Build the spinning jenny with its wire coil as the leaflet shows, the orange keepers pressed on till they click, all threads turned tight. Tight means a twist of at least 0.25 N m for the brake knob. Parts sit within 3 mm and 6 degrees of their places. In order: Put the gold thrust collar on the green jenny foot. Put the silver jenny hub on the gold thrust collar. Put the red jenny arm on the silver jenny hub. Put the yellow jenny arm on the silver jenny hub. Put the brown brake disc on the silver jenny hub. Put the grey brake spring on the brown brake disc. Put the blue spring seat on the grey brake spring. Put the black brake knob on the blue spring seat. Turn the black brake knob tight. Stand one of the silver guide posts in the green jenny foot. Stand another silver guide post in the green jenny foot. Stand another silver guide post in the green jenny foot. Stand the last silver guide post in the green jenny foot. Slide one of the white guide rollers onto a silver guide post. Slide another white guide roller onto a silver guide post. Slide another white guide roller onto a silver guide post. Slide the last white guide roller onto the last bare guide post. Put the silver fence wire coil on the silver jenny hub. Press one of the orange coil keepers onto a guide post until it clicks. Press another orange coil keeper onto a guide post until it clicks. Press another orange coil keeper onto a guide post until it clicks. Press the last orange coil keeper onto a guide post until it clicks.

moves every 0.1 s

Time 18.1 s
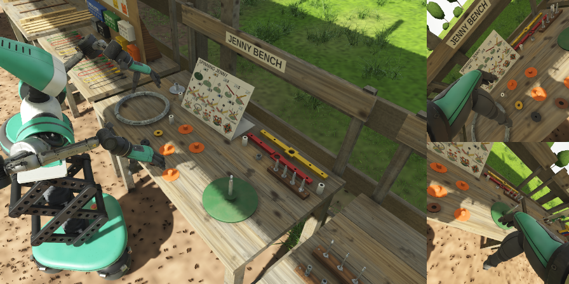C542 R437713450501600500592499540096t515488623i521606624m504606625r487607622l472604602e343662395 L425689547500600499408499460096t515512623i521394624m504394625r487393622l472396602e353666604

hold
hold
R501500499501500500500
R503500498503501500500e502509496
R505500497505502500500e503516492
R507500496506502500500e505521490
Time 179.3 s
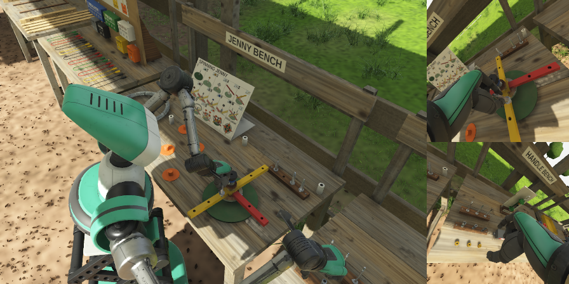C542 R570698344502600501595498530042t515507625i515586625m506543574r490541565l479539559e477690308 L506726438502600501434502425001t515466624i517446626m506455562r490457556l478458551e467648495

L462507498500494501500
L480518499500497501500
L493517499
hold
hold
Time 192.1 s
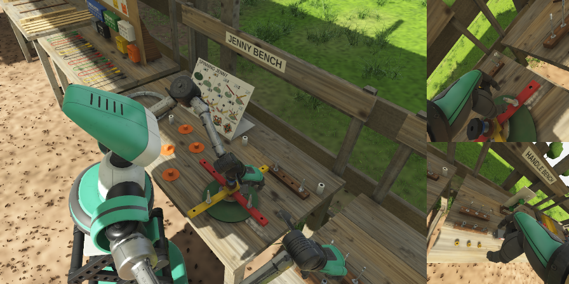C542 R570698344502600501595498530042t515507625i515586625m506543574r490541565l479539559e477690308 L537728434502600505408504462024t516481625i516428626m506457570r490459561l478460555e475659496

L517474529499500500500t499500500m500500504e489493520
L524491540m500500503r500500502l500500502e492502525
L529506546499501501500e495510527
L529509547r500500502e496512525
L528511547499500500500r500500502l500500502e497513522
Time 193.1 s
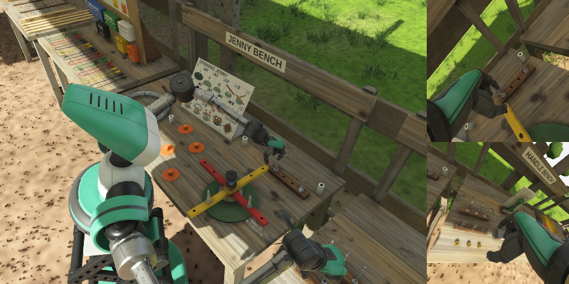C542 R570698344502600501595498530042t515507625i515586625m506543574r490541565l479539559e477690308 L564732478501600501407502463023t515480625i515426626m506457574r490459566l478461559e470668515

L527513544499500500500e503517507
L525516540e504516504
L516520527
L507523512500500499500
L502515502
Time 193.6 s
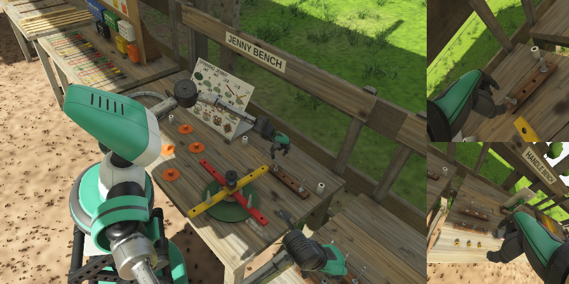C542 R570698344502600501595498530042t515507625i515586625m506543574r490541565l479539559e477690308 L573742492501600500407501463023t515480625i515426626m506457574r490459566l479461559e472676517

hold
hold
hold
L499500500
L499504500t500495500i500505500
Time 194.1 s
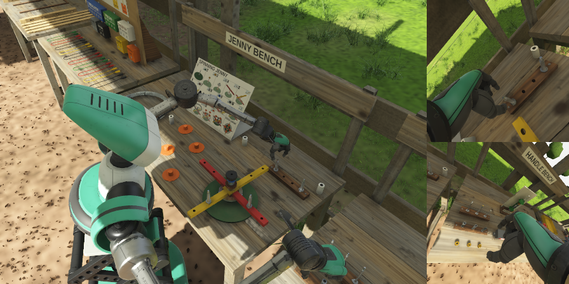C542 R570698344502600501595498530042t515507625i515586625m506543574r490541565l479539559e477690308 L573742491502600501407502463023t515480625i515426626m506457574r490459566l479461559e473677517

L498512500
L498520500t500495500i500505500
L499523500t500495500i500505500
L500520500t500496500i500505500
L500516500t500495500i500506500
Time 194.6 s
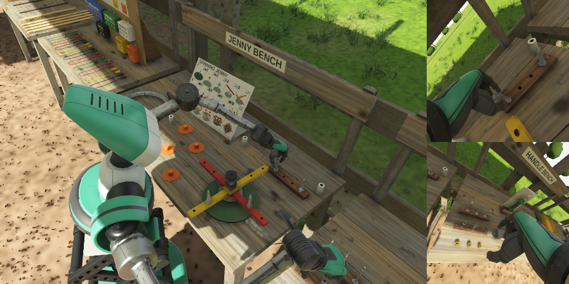C542 R570698344502600501595498530042t515507625i515586625m506543574r490541565l479539559e477690308 L573751491502600501407502463012t516473625i516434626m506457574r490459566l479461559e474681518

L500509500t500495500i500506500
Lt499495500i500506500
Lt499495500i500506500
Lt500495500i501506500
L499500500t500495500i501507500
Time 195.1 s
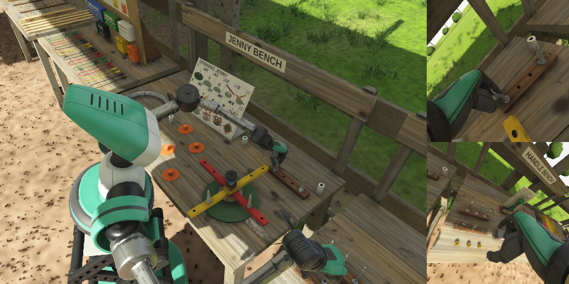C542 R570698344502600501595498530042t515507625i515586625m506543574r490541565l479539559e477690308 L573753491502600501407502463001t515466625i516442627m506457574r490459566l479461559e474682518

Lt501497499i501505499
Lt501492497i502510496m500500498r500500499l500500499
Lt501487495i502515493m500500497r500500497l500500497
L500500500t501484494i502514493m500500497
L500497500t502483495i503516494m500500497r500500497l501500497
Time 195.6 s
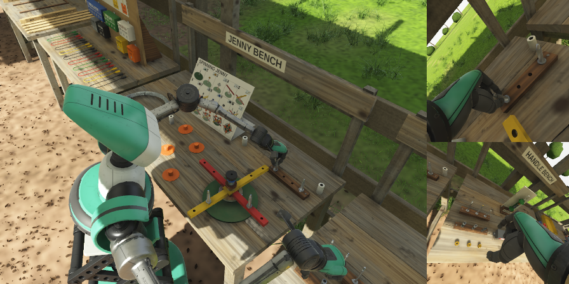C542 R570698344502600501595498530042t515507625i515586625m506543574r490541565l479539559e477690308 L573753492502600501407502463000t515465624i516444626m506457571r490460563l479461557e474682518

L500490500m500500497r500500497l501499498e499494499
L500479500m500500497l501499498e498489499
L497467497t502485495i501517493m500500497r500500497l500500498e494483501
L492457494e492480503
L484454488t503485495m500500497r499499497l500500498e489478505
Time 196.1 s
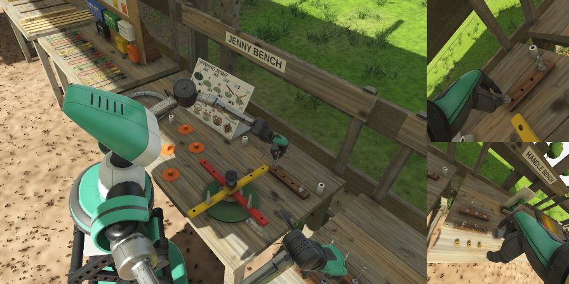C542 R570698344502600501595498530042t515507625i515586625m506543574r490541565l479539559e477690308 L571739490502600501407502463000t515464624i516443626m506457567r491460559l479460554e472676518

L475459481e486476506
L466472475m500500497l500499498e485479507
L461483471e485482507
L463493473m500499498r500499499l500499499e488487506
L471497478e491489503
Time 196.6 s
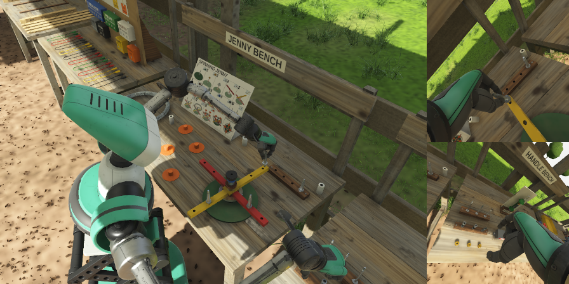C542 R570698344502600501595498530042t515507625i515586625m506543574r490541565l479539559e477690308 L554728478502600501407502463000t515464625i516443626m506456563r490458557l478459551e465666522

L481499486e496495501
Lr500499499e499499500
L498499498
hold
hold
hold
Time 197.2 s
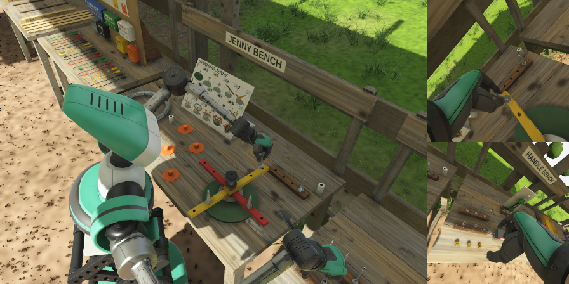C542 R570698344502600501595498530042t515507625i515586625m506543574r490541565l479539559e477690308 L551728475502600501407502463000t515464625i516443626m506455563r490457556l478459551e463664522

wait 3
L499500500
hold
hold
L500499500
B500500501
B501500508
B502500523
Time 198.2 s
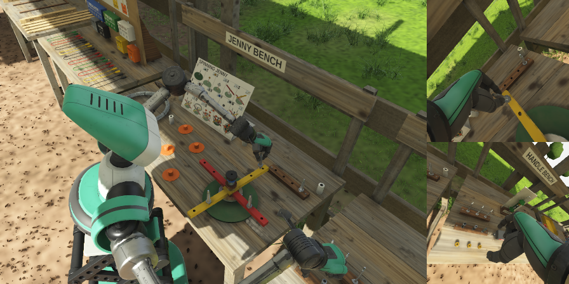C542 R571698346502600501595498531042t515507625i515586625m506543574r490541565l479539559e478690309 L550728477502600501408502461000t515464625i516443626m506455563r490457556l478459551e463664522

B503501540
B504501555
B504501565
B505501572
B505501574
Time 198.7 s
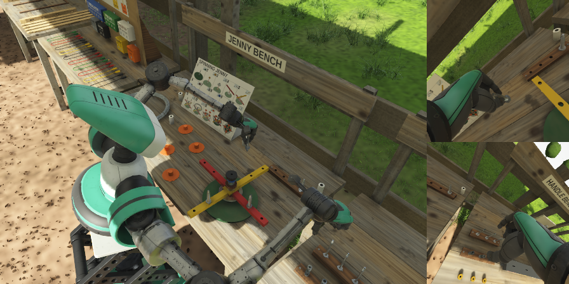C542 R585698383501600501586498551042t515507625i515586625m506543574r490541565l479539559e500690325 L537729506501600501418502443000t515464625i516443626m506455563r490457556l478459551e444664531

B505501572
B504501566
B504501555
B503501541
B502501524
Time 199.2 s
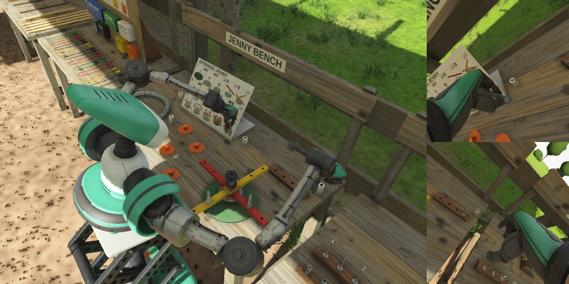C542 R590698419501600501575498567042t515507625i515586625m506543574r490541565l479539559e520690347 L520729531501600501431502428000t515464625i516443626m506455563r490457556l478459551e422664537

hold
hold
hold
hold
hold
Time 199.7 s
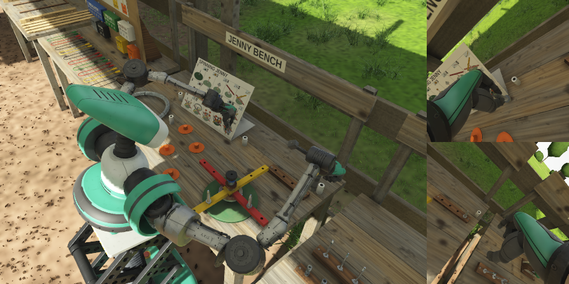C542 R591698420501600501574498567042t515507625i515586625m506543574r490541565l479539559e521690349 L519729531501600501431502428000t515464625i516443626m506455563r490457556l478459551e420664538

L495498487500499500500
L490497472
L486495456500498500500
L483495449500497500500e506486489
L481495444500497500500e509483485
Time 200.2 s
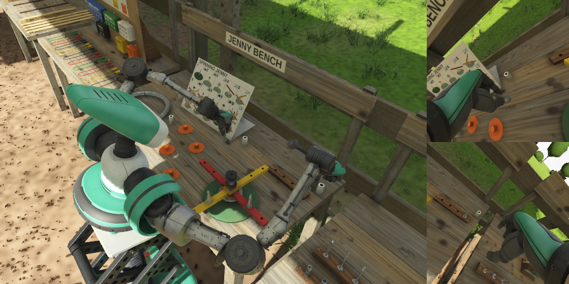C542 R590698420501600501574498567042t515507625i515586625m506543574r490541565l479539559e521690349 L513727513502600502434502425000t515464625i516443626m506455563r490457556l478459551e421661535

L481495443500497500500e511483483
L481495444499497500500e514486481
L481495444499497501500e516487479
L481498444500497501500e519488477
L482501447e520490476
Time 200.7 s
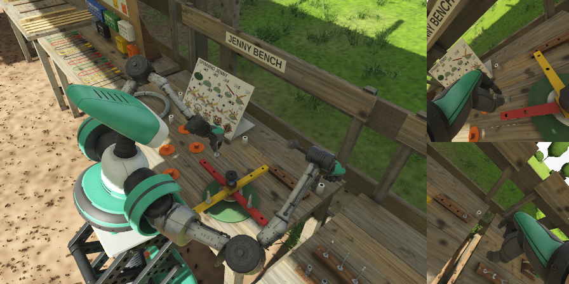C542 R591698420501600501574498567042t515507625i515586625m506543574r490541565l479539559e521690349 L503725485502600502438502422000t515464625i516443626m506455563r490457556l478459551e429653525

L488511463499498500500e518496482
L494520482
L498517495
hold
hold
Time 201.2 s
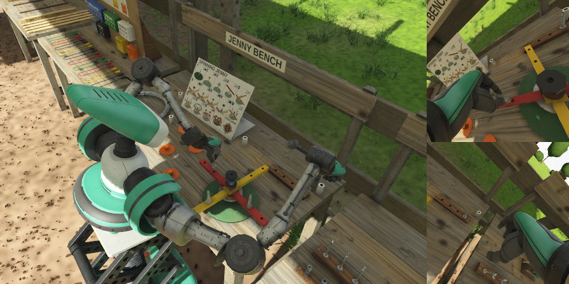C542 R591698420501600501574498567042t515507625i515586625m506543574r490541565l479539559e521690349 L501731478501600501439502421000t515464625i516443626m506455563r490457556l478459551e435653520

Lt501485495
hold
L501503500500500502500
L503509500500500504500
L504512499500500504500
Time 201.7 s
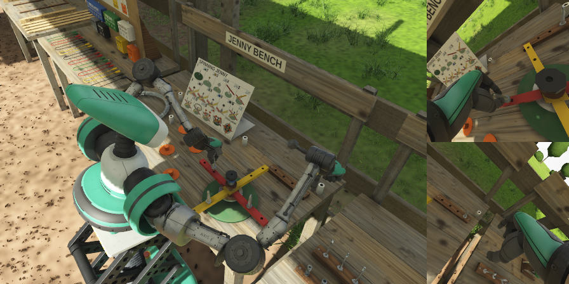C542 R590698420501600501574498567042t515507625i515586625m506543574r490541565l479539559e521690349 L501734478498600501439499421000t515464625i516443626m506455563r490457556l478459551e436654520

L502510499500500502500
L500507500
L499507500
L500509500
L500510500
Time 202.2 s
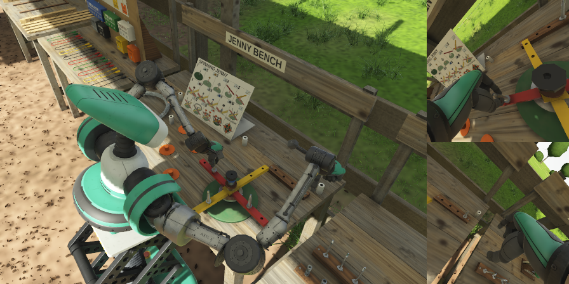C542 R590698420501600501574498567042t515507625i515586625m506543574r490541565l479539559e521690349 L502738477497600501439499421000t515464625i516443626m506455563r490457556l478459551e438657519

L500508500
hold
hold
hold
R501508511500501500500t500504500i500494500 Lt501492498i502509497
R503519523t500510500i500488500 Lt500499500i500501500
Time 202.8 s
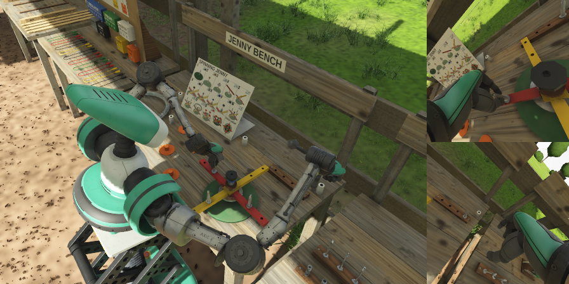C542 R591699421501600501575498567041t515508625i515585625m506543574r490541565l479539559e521690349 L502740477497600501439499421000t515464625i516443626m506455563r490457556l478459551e439657519

R504530536500502500500t500511500 Lt500501500i500499500
R505534543500503500500t500509500i500495500 L500499501t500501500i499499500
R505537547500503500500t500502500i500498500 L500498500t500502499i499498499
R505537547500503499500t500502500 L499495500t500502499i499498499
R505538546500503499500t501503499i501494499m500500499 L499484500t500508499i499491499m500500503r500500503l500501501e494492498
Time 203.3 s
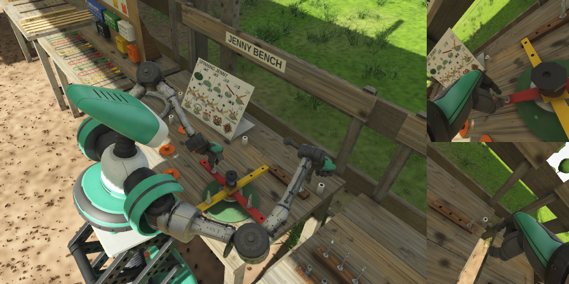C542 R593716442501600501577499563026t515519625i515575625m506543574r490541565l479539559e527693360 L502739477497600501439499421004t515467624i516441626m506455563r490457556l478459551e439657519

R505538546500503499500t500501500i500499500m500501500 L499473502t500508500i499490500m500501504r500501504l501502505
R505538545 L495466513500501500500i499493500m500501508r500502507
R505538541500502499500m500500501e509507532 L489466527500503500500l500501503
R503536528 L484473541500504500500m500499504r500499503l500500502
R501531513 L481481549500504500500i500501500m500500502r500500502l500500502e451502532
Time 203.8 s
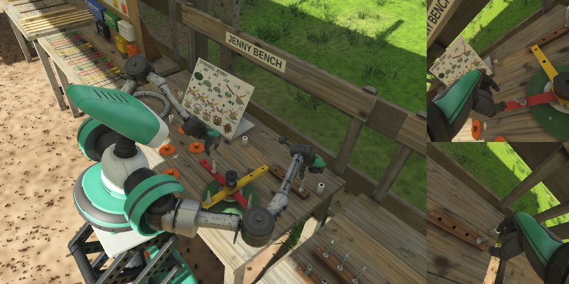C542 R596735463501600501579499561024t515520625i515574625m506543574r490541565l479539559e532697375 L498725487497600501436499423016t515475624i515431626m507457571r490459563l478461556e426653527

R500519503 L480486552500504500500m500500502r500500502e449507531
L480486552500504500500m500500502r500501502l500500502e447511528
R500499499 L480486552500504500500m500500502e448515524
L480487552500504500500e449518520
L480487552501505500500l501500501e451521516
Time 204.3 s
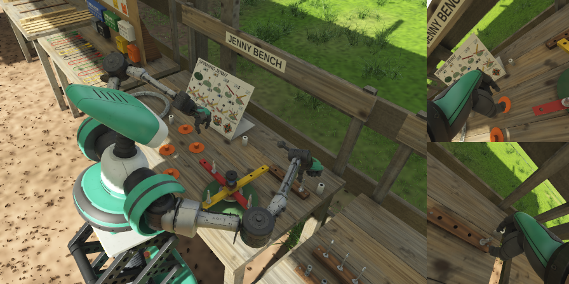C542 R596740464501600501580498561024t515519625i515574625m506543575r490541565l479539559e532699375 L488718513498600501431499428016t515475624i515432626m507457574r490460566l478461559e399659540

L481486551501505500500e453522512
L481486552501504500500e456524509
L481486552500504499500e460524505
L480486552500504499500e464524503
L480486552500504500500e470521501
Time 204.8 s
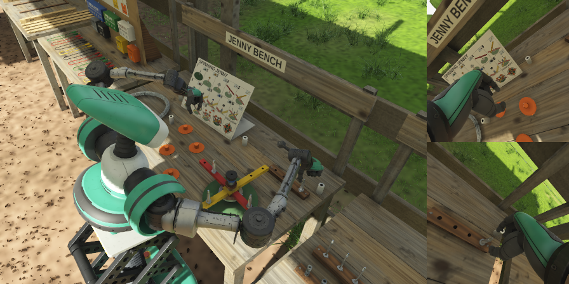C542 R596740464501600501580498561024t515519625i515574625m506543575r490541565l479539559e532699375 L480711537499600501425500433016t515475624i515432626m507457574r490460566l479461559e377671544

L480486552501504500500e475520500
L480487551501505500500e480518499
L481487551500505500500e483513498
L481486552500504499500
L480486552501504499500
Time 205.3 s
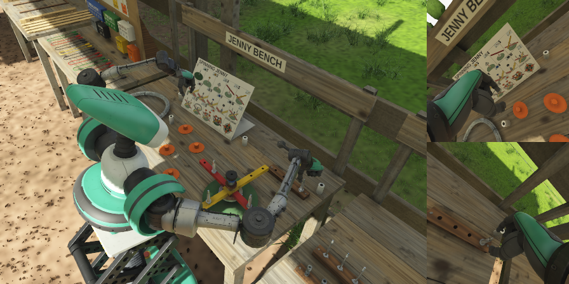C542 R596740464501600501580498561024t515519625i515574625m506543575r490541565l479539559e532699375 L470705563500600501420500439016t515475624i515432626m507457574r490460566l479461559e367679544

L480487551501504500500
L481486551501504500500
L482487549500504500500
L484489541500504500500
L488491530501503499500e505494501
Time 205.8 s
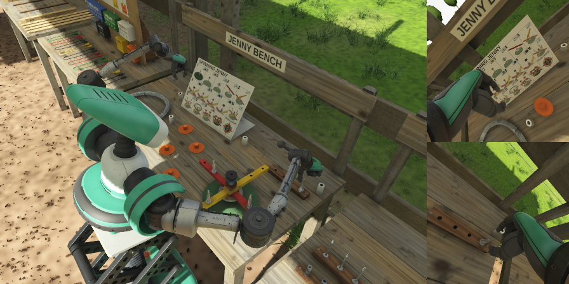C542 R596740464501600501580498561024t515519625i515574625m506543575r490541565l479539559e532699375 L460698591501600500416501446016t515475624i515432626m507457574r490460566l479461559e368680544

L494495516
L498497506
hold
R500500500
L500500499
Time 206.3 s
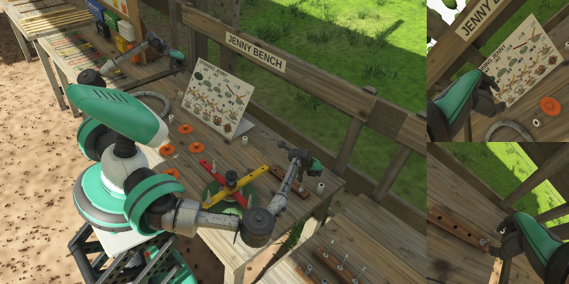C542 R596740464501600501580498561024t515519625i515574625m506543575r490541565l479539559e532699375 L458696595502600501415502447016t515475624i515432626m507457574r490460566l479461559e368679544

R500504501t500506500i500496500
R500512502500501500500
R500519502t500506500i500495500
R501522501t500505500i500495500 L500500500
R500520500t500505500i500495500
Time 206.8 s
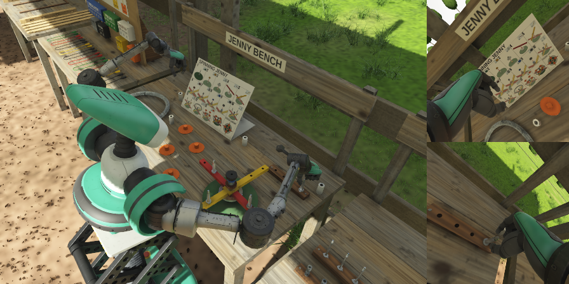C542 R596748464501600501580499560013t515527625i515568625m506543574r490541565l479539559e532701376 L458696595502600502415502447016t515475624i515432626m507457574r490460566l479461559e368679544

R500516499t500505500i500495500
R500509499t500505500i500495500
R500504499t500505500i500495500
Rt500505500i501495500
Rt500505500i501495500
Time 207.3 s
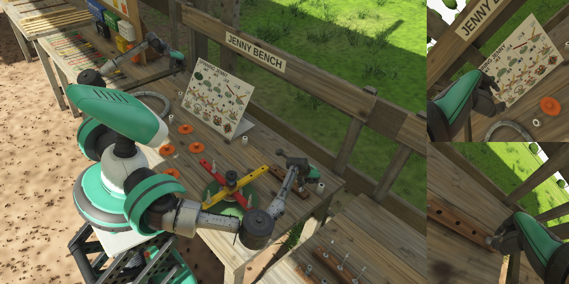C542 R596752464501600501580498560002t515535625i516560626m506543575r490541565l479539559e532703376 L458696595502600502415502447016t515475624i515432626m507457574r490460566l479461559e368679544

Rt500505500i501495500
Rt500502499i500498499
Rt500507497i500493497m500500499l500500499
Rt501512495i502489495m500500497r500500497l500500497
R500499500t501515495i502486495
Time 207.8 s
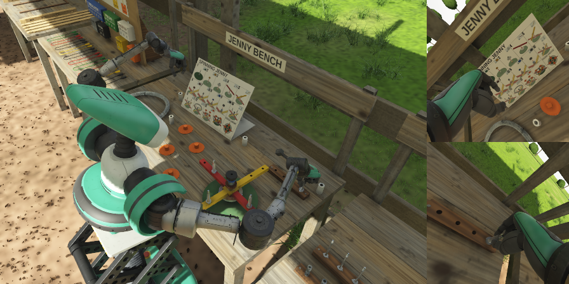C542 R596752464501600501580498560000t515536624i516558625m506544573r490541564l479539557e532703376 L458696595502600502415502447016t515475624i515432626m507457574r490460566l479461559e368679544

R500497500i502487496m500500497r500500497
R499489500m500500497r500500497l501501498
R498477500m500500497l501501498
R488469502m500500497r500500497l501501498
R472469505m500500497r500500497l500500498
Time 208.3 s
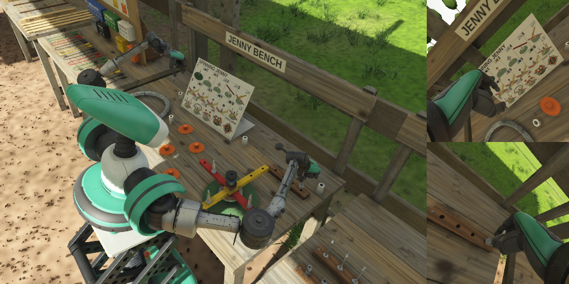C542 R593743465501600501580498560000t515537624i516558625m506544568r490541560l479541554e532701375 L458696595502600502415502447016t515475624i515432626m507457574r490460566l479461559e368679544

R456473508
R449476509i502487495m500500497r500501497l500500498e498489489
R447479510
R446481510m500500497l500501498
R446481510
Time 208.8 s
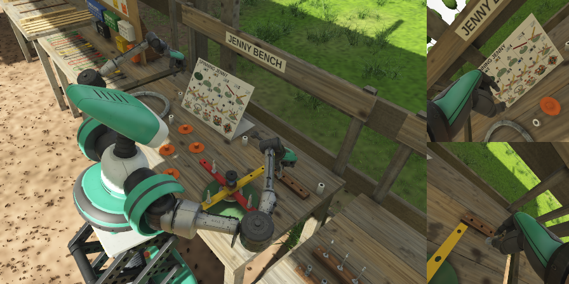C542 R567732469502600501580497560000t515537624i516558625m507544564r490541557l479541551e531696370 L458696595502600502415502447016t515475624i515432626m507457574r490460566l479461559e368679544

R446480510t502513495m500501498r499501499
R446481510
R445484510e502490511
R455494508
R473510505
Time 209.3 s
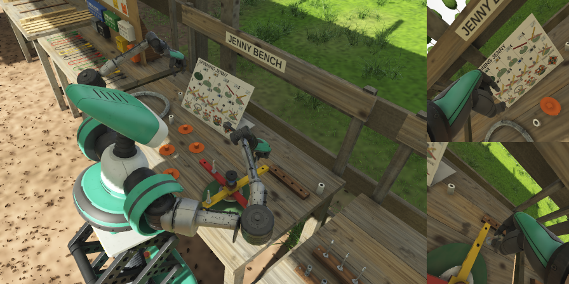C542 R543725473502600501580497560000t515537624i516558625m507545563r490542556l478541551e532693373 L458696595502600502415502447016t515475624i515432626m507457574r490460566l479461559e368679544

R489517502
R497511500
R499503500
hold
R500499500
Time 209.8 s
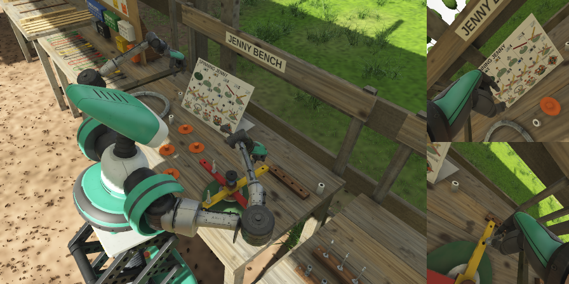C542 R541730474501600501580498560000t515537624i516558625m507545563r490542556l478541551e532694374 L458696595502600502415502447016t515475624i515432626m507457574r490460566l479461559e368679544

R500500499
R502506499502500503500
R502512498503500505500
R502512498503500504500
R501508499
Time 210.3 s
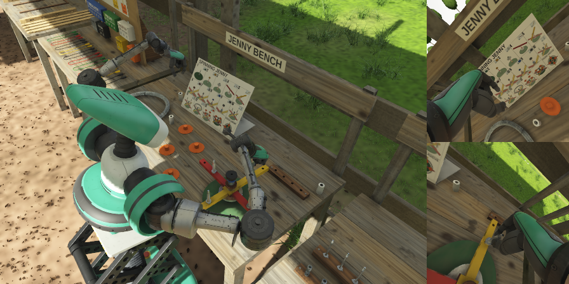C542 R542734473497600504580500560000t515537624i516558625m507545563r490542556l478541551e531696372 L458696595502600502415502447016t515475624i515432626m507457574r490460566l479461559e368679544

R500507500
R499508500
R499510500
R500509500
R500506500
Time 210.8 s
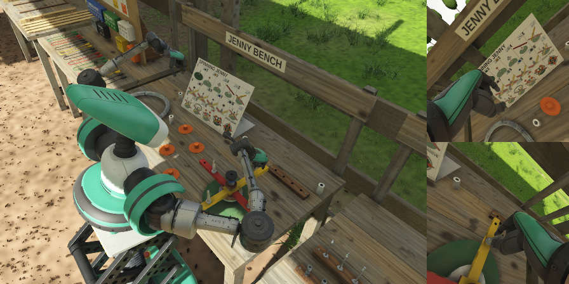C542 R542738473497600505580500560000t515537624i516558625m507545563r490542556l478541551e531698371 L458696595502600502415502447016t515475624i515432626m507457574r490460566l479461559e368679544

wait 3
Rt501507498i501493498
Rt500501500i500499500
Rt500499500i500501500
R500498500t500499500i500501500
R500497500t500498500i500502500
R500495500t500498500i499503500
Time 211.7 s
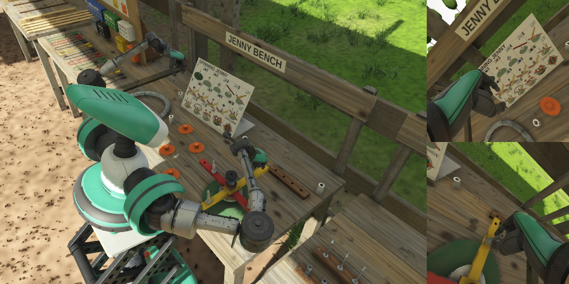C542 R542738474497600505580500560004t515534624i516560626m507545563r490542556l478541551e531698371 L458696595502600502415502447016t515475624i515432626m507457574r490460566l479461559e368679544

R500485500t500491500i499508500m500498503r500500503l500500502
R503475500t500486500i499513500m500498505r500499503l500499503
R516473498t500482500i500517500m500499507r500498507l501498506
R532481496499500500500t500482500i500518500l501498505e500492499
R546495494t500485500i500514500m500501506r500500503l500500503e499496496
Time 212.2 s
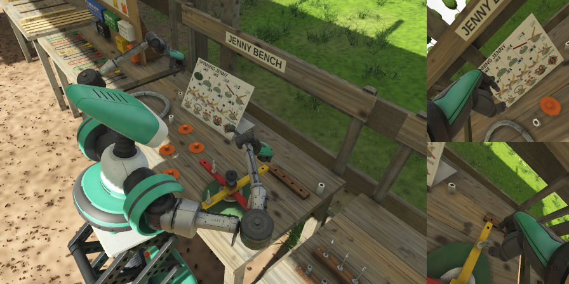C542 R548728473497600504580500560032t515515625i515580626m507543570r490540562l479539556e531695371 L458696595502600502415502447016t515475624i515432626m507457574r490460566l479461559e368679544

R552507494499500499500r500500502l500500502
R555513493r500500502l500500502
R555515493500500498500r500500502
R555514493500500498500r500500502
R555514493499500498500
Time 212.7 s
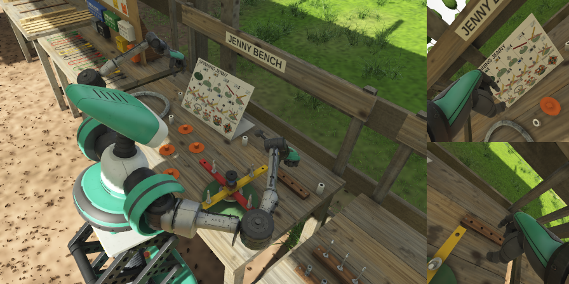C542 R575734470498600503580500560045t515506625i515587626m507544574r490540565l478539559e531697373 L458696595502600502415502447016t515475624i515432626m507457574r490460566l479461559e368679544

R555513494
R555513494500500498500e503502517
R554514494500500498500
R554514493499500497500
R553515494
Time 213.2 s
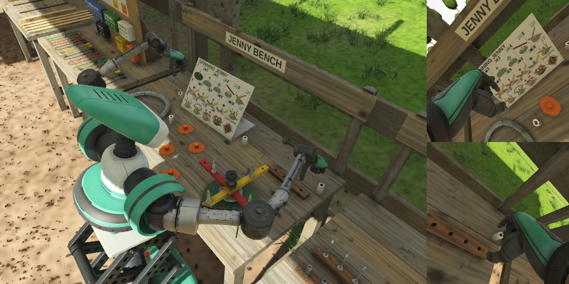C542 R603740467500600501580500560045t515506625i515587626m507544574r490540566l478539559e533699383 L458696595502600502415502447016t515475624i515432626m507457574r490460566l479461559e368679544

R549518495
R533523496500500498500
R515525498
R504517499
R501507500
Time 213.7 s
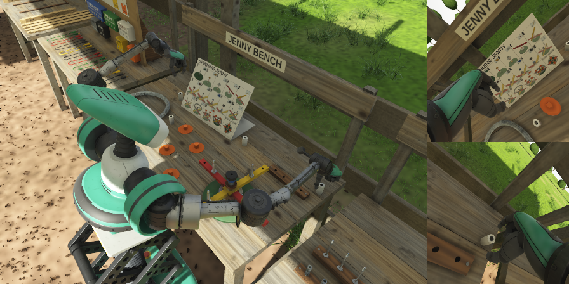C542 R617751465501600501580499560045t515506625i515587626m507544574r490540566l478539559e533703395 L458697595502600502415502447016t515475624i515432626m507457574r490460566l479461559e368679544

hold
hold
hold
hold
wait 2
R499500500
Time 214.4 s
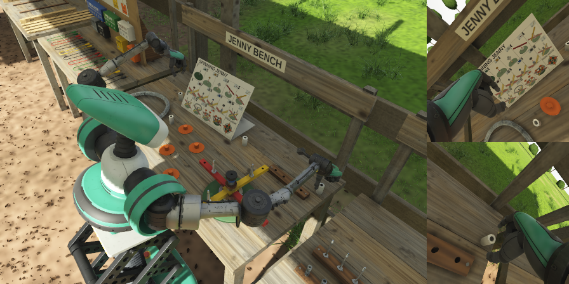C542 R617751465502600501580498560045t515506625i515587626m507544574r490540566l478539559e533703395 L458696595502600502415502447016t515475624i515432626m507457574r490460566l479461559e368679544

hold
hold
hold
R500509500t500505500i500496500
R500519501t500510500i500490500
R499521501t500511500i500489500
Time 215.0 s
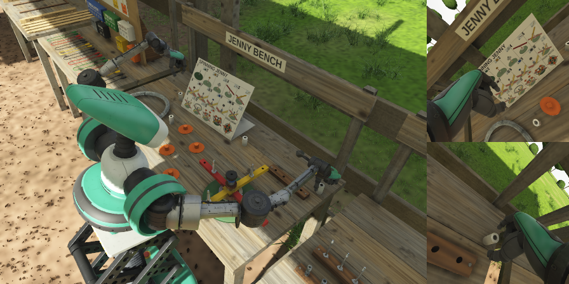C542 R617756465501600501580498560035t515512625i515581626m507544574r490540566l478539559e533705396 L458696595502600502415502447016t515475624i515432626m507457574r490460566l479461559e368679544

R500514501t500510500i500489500
R500507500t500509500i500488500
Rt500509500i500487500
Rt500510500i501487500
Rt501511500i501493500
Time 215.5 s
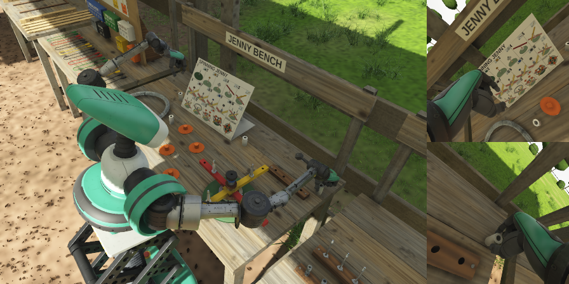C542 R617759466502600501580498560014t515525625i515564626m507544574r490540566l478539559e532706396 L458696595502600502415502447016t515475624i515432626m507457574r490460566l479461559e368679544

Rt501502499i501496499
Rt501505498i501491497m500500499r500500499l501500499
Rt501510497i502485495m500500497r500500497l501500497
Rt501514496i502486495
R500498500t501516496i502486496m500500497r500500497
